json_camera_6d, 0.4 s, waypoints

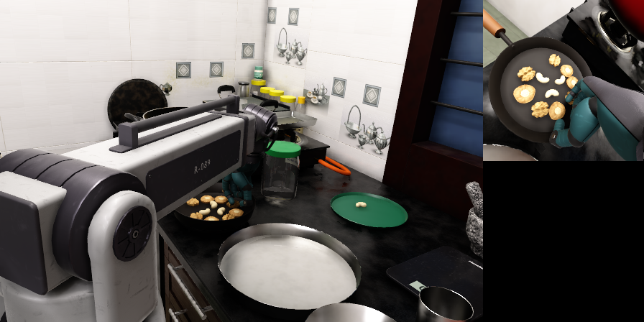R -8 115 959, 12 99 6, -50 1 87, 20, tips 16 21 105, 17 75 106, 6 36 85, -9 31 76, -18 31 67. Base. Camera 1319, 5 -93 -35
{"arm": {"position": [-0.008, 0.115, 0.959], "rotation": [-0.858, 0.132, -0.496, -0.499, 0.011, 0.867], "gripper": 0.020, "thumb": [0.016, 0.021, 0.105], "index": [0.017, 0.075, 0.106], "middle": [0.006, 0.036, 0.085], "ring": [-0.009, 0.031, 0.076], "little": [-0.018, 0.031, 0.067]}, "base": [0.000, 0.000, 0.000]}

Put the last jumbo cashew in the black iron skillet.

{"arm": {"position": [-0.007, 0.112, 0.959], "rotation": [-0.858, 0.132, -0.496, -0.499, 0.011, 0.867], "gripper": 0.020, "thumb": [0.016, 0.021, 0.105], "index": [0.016, 0.075, 0.106], "middle": [0.006, 0.036, 0.087], "ring": [-0.009, 0.031, 0.078], "little": [-0.018, 0.033, 0.070]}, "base": [0.000, 0.000, 0.000]}
